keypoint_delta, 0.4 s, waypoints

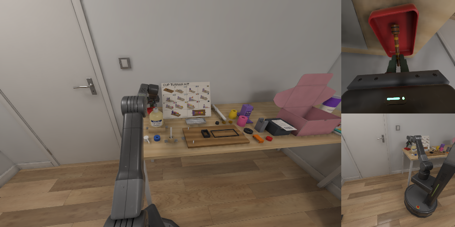R -173 475 928, -22 85 49, -91 0 -41, 10. Head -34 31. Camera 1319, 0 52 86, 100 0 0

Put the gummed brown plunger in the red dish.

R499530502487483520495482524
